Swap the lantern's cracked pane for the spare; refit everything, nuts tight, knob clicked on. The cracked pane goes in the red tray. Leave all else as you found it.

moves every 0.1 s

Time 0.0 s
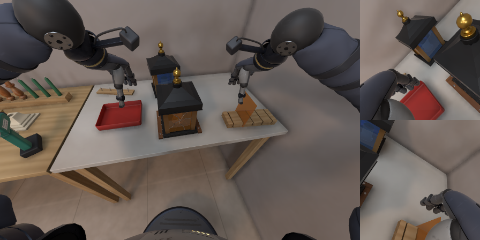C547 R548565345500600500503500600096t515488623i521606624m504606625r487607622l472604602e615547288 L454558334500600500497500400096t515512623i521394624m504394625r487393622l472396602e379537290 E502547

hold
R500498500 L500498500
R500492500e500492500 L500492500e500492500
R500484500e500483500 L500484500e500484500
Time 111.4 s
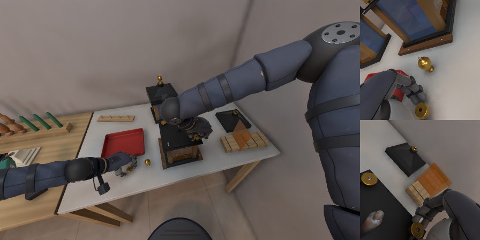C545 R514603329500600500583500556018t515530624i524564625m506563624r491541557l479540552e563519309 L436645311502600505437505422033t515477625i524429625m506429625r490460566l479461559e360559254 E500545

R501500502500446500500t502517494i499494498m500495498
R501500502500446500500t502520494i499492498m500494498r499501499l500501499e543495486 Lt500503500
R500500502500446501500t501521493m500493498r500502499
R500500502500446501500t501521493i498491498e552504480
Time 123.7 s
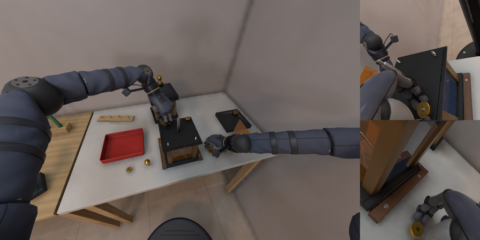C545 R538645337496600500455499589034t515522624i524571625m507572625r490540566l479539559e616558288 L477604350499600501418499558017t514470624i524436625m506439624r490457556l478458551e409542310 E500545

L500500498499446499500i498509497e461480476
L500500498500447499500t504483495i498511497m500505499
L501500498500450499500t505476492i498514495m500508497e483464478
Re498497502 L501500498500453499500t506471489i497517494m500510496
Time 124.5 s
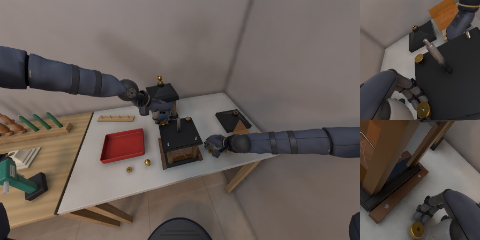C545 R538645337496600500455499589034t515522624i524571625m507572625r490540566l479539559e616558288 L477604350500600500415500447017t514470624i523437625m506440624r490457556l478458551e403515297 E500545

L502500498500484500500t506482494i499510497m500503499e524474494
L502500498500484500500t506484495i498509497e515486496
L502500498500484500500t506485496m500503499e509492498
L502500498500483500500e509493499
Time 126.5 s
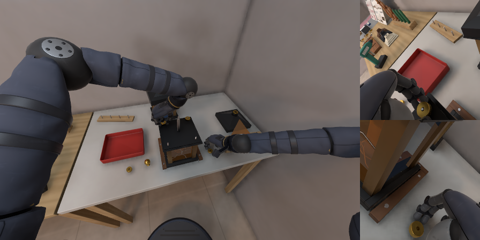C545 R538645337496600500455498589034t515522624i524571625m507572625r490540566l479539559e616557289 L477604350500600500600500502017t515470624i524437625m506439625r490457556l478458551e440526313 E500545

L500500502500458500500t503488497i499507498m500503499
L500500502500479500500t500501500i499500500m500499500
Lt500502500i500499500m500498500
Lt501503500i500498500m500497500
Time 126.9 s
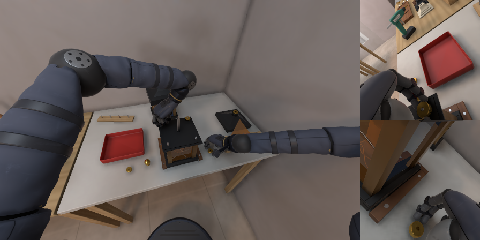C545 R538645337496600500455499589034t515522624i524571625m507572625r490540566l479539559e616557288 L477604350500600500592500539019t514471624i523435625m506438625r490457556l478458551e443530314 E500545

Lt501504500i500497500m500496500
Lt501504500i500496500m500494500r500501502l500501501
Lm500495500r500504503l500500503
Lr500501505l500501503
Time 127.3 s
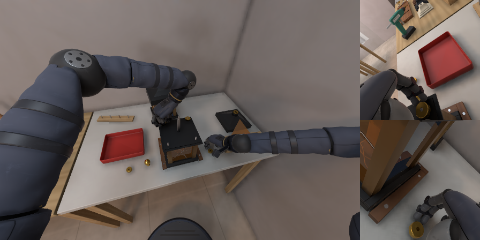C545 R538645337496600500455499589034t515522624i524571625m507572625r490540566l479539559e616557288 L477604350500600500592500539028t515475624i524431625m506432625r490458557l478459552e443530314 E500545

L500499499500511500500r500501503l501502506
L500499500500532500500r500499505
L500499500500547500500r500501505l500500503e486481493
L500500499500552500500r500501505l500500502
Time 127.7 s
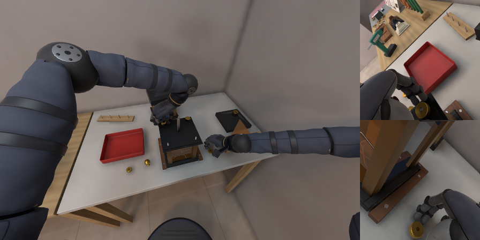C545 R538645337496600500455499589034t515522624i524571625m507572625r490540566l479539559e616557288 L477604350500600500600500500031t515476624i524431625m506430625r490459563l479461558e440525312 E500545

L499500499500553500500r500500502e469491495
L499500499500553500500r500500501e458503497
L500500500500552500500
L500500501501552499500
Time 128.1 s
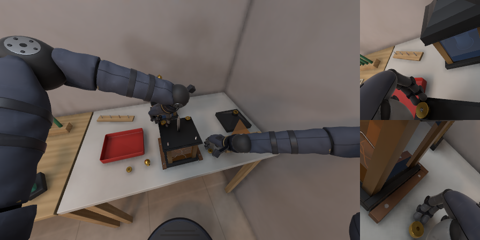C545 R538645337496600500455499589034t515522624i524571625m507572625r490540566l479539559e616557288 L477604350500600499571500430031t515476624i524431625m506430625r490460566l478461559e425524310 E500545

L500499500501552499500
L500500499500552500500
L499500500500553500500e454505482
L499501500500553499500
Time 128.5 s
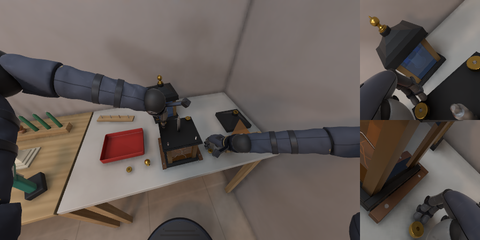C545 R538645337496600500455499589034t515522624i524571625m507572625r490540566l479539559e616557288 L478604350500600500501500400031t515476624i524431625m506430625r490460566l478461559e406525304 E500545

L499500500500548499500e464506482
L499500500500541499500
L499500501500537499500
L500500501500534500500
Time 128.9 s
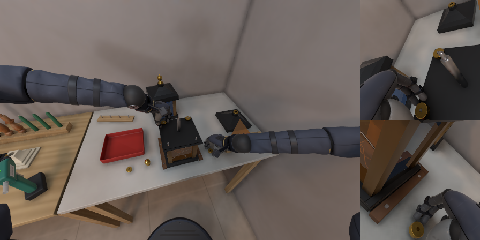C545 R538645337496600500455499589034t515522624i524571625m507572625r490540566l479539559e616557288 L478604350500600500446500416031t515476624i524431625m506430625r490460566l478461559e394527298 E500545

L500500502500531499500e493507498
L500500502500529499500
L499500501500530500500
L499500500500533500500
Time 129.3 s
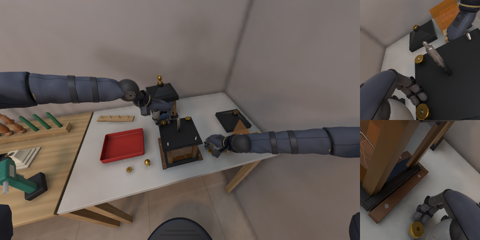C545 R538645337496600500455499589034t515522624i524571625m507572625r490540566l479539559e616557288 L478604350500600500415500448031t515476624i524431625m506430625r490460566l478461559e391534298 E500545

L499500500500537500500
L500501500500541500500e512526514
L501500500500546500500
L501500500500551500500
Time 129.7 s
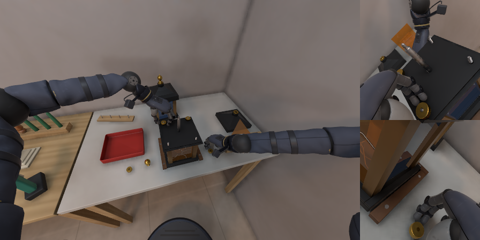C545 R538645337496600500455499589034t515522624i524571625m507572625r490540566l479539559e616557288 L477604350500600500401500510031t515476624i524431625m506430625r490460566l478461559e396546304 E500545

L501500500500553500500e540513523
L500500500500554500500
L500500500501553500500
L500501500501553501500e551502517
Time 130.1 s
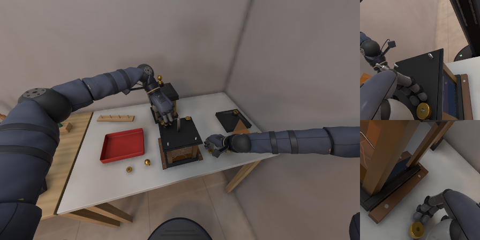C545 R538645337496600500455499589034t515522624i524571625m507572625r490540566l479539559e616557288 L477604350501600500436501577031t515476624i524431625m506430625r490460566l478461559e413551313 E500545

L500500500501553501500
L500500500501553502500t500496500i500505500m501504500e547495509
L500500500501553502500e541491505
L500499501501547502500t500496500i500505500e533485502
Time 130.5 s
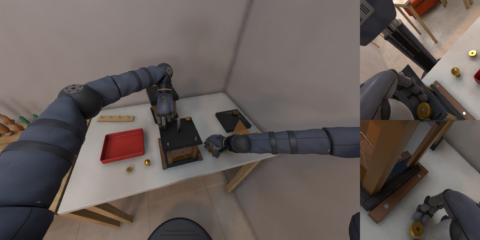C545 R538645337496600500455499589034t515522624i524571625m507572625r490540566l479539559e616557288 L477604350502600500509500600025t515474624i524434625m506433625r490460566l478461559e432550317 E500545

L499499501501528502500t500499500i500501500
Lt501485496i499508498m499506498r500500499
Lt504466486i497518494m499515494r500500497l500500498
Lt505460480i497522491m499518491l501500497
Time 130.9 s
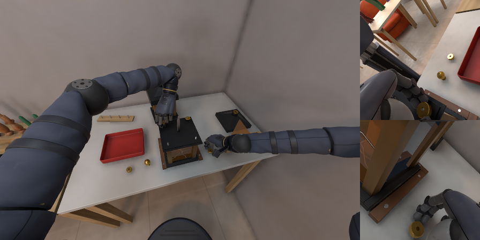C545 R538645337496600500455499589034t515522624i524571625m507572625r490540566l479539559e616557288 L477604350501600500533500595018t514470624i523436625m506437624r490460565l478461559e437547317 E500545

L500500500500494500500t506464483i497520492m499514493r500500497
L500500499500474500500t506464483i497521492m499516493r500500497l501499498e488499499
L499500499500456500500t506467485i497519493m500514494l501499498
L499500499500448500500t505472489i497516495m501509497r500500497l500500498
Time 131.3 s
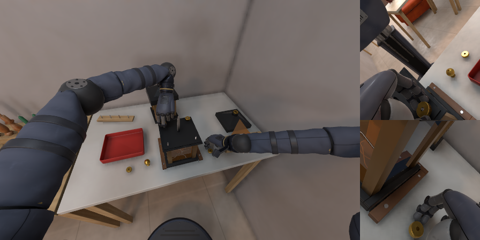C545 R538645337496600500455499589034t515522624i524571625m507572625r490540566l479539559e616557288 L477604350500600500499500600016t514469623i525437625m505439623r491460561l479460555e432547317 E500545

L499500499500447500500t504480493i497512496m501505498l500500498e455500492
Rt499500500 L499500499500447500500t504486495i497509497m500503499r500500497l500500498
L499500499500446499500t504490498i498507498m500501500l500499498e448495484
L500500499500446499500t504493498i499505498m500500501r499499498l500499498
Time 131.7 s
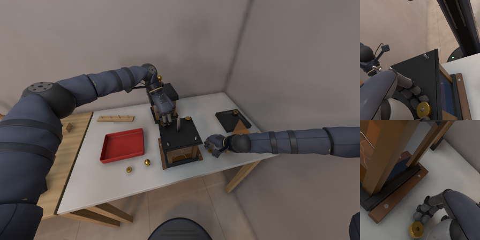C545 R538645337496600500455499589034t515523624i524571625m507572625r490540566l479539559e616557288 L477604350499600500430500571018t513470624i524437625m506438624r491460558l479460553e412547312 E500545

L500500499500447499500e453489477
L500501499500447499500t504491498i499506499m500501500l500499499
Rt501500500 L500500499500448499500t504488497i498508498m500503498r500498499
L500500498500452499500t505481495i498511497m500507497e479471480
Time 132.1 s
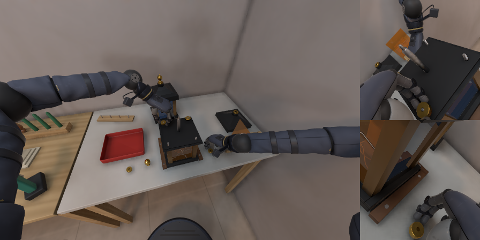C545 R538645337496600500455499589034t515523624i524571625m507572625r490540566l479539559e616557288 L477604351500600500401500511019t514471624i524436626m506437625r490459557l478458551e396541303 E500545

L501500498501457500500t505480494i498512496
L501500498501464500500
L502500498500473499500t505483495e511462492
L502500499500478499500t505485495i498510497m500504498
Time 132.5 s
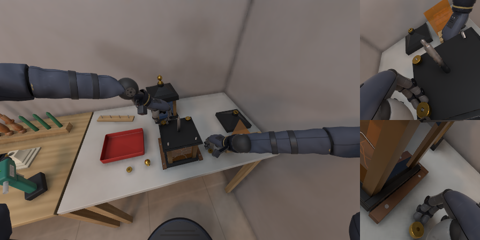C545 R538645337496600500455499589034t515522624i524571625m507572625r490540566l479539559e616557288 L477604351500600500413500451017t514470624i524437625m506438624r490458556l478458551e396525298 E500545

L502500499500480500500t505486497i498509498m500504499
L502500498500481500500t505487497i499508498m500503499e539453494
L501500498500481501500t505488497i499507498m500502499e540458493
L501501498500480501500t505490497i499506498m500501499e526476496
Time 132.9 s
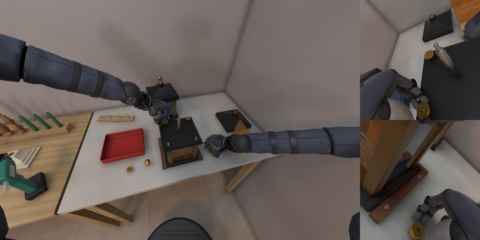C545 R538645337496600500455499589034t515522624i524571625m507572625r490540566l479539559e616557288 L477604350500600500430500428018t514471624i524437626m506438624r490458556l478458551e409508295 E500545

L501501498500480500500t505493499i499505499m500501500e507496500
L501501499500481500500m500501500e494509504
L502501499500481500500t506491498i499506498m500502499e490516507
L502500499501480500500t505492498e491517508
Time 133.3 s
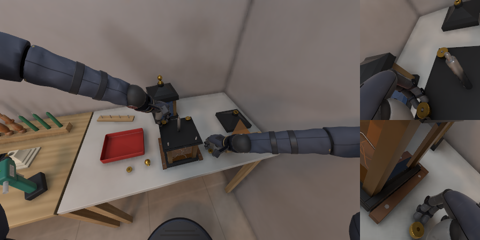C545 R538645337497600500455499589034t516523624i524571625m507572625r490540566l479539559e616557288 L477604350500600499454500411019t514471624i524437626m506437625r490458556l478458551e408509296 E500545

L502501499500469500500t504494499i499505499m500501500r500500501l500500501e494525513
L502501499500456500500i499505499l500501501e508524519
L502500500500449500500t504490497i499506498m500502499
L502500500500447501500t504492498m500502499
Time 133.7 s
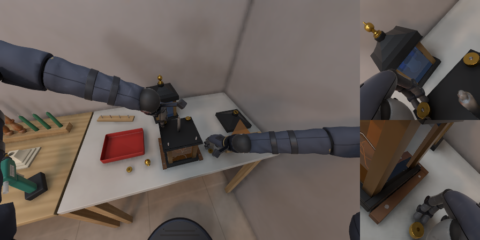C545 R538645337497600500455499589034t516523624i524571625m507572625r490540566l479539559e616557288 L477604350501600500509499400019t515471624i524437626m506438625r490458557l478459552e412517303 E500545

L503501500500447501500t504493499i499504499m501500500e548500516
L502500500500447501500t504491498i499505499m500501500
L502500500500447500500t504487497i498507498m500503499
L502501501500447500500t504488497r500499499l501499499
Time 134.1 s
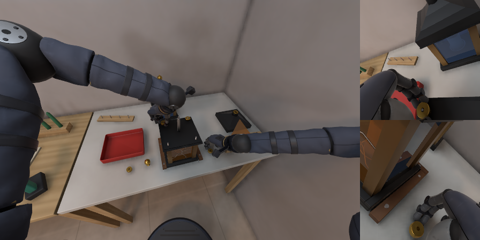C545 R538645337496600500455499589034t516523624i524571625m507572625r490540566l479539559e616557288 L477604350501600500577499436019t515471624i524436626m506437625r490458557l478459552e429519309 E500545

L501501501500447501500t504491498i499506498m500503499
L501500501500447501500t504492498m500502499
L501500501500447500500
L501501501500448500500t503493498i499505498e518520507
